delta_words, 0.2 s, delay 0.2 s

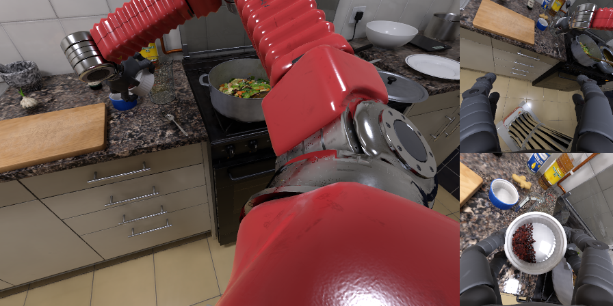R -275 326 630, 0 60 80, 58 -65 49, 78, tips 19 -49 147, 18 45 147, -18 44 147, -18 -47 146. L -357 194 102, 5 67 75, 87 -40 30, 126, tips 18 74 147, 18 -74 147, -18 -74 147, -18 74 147. Camera 493, 0 71 70, 100 0 0

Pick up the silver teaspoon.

R left 8 down 43 near 13 tipnear 13 tipleft 13 close 15t500511500i500477497m500479498r500525497 L right 0
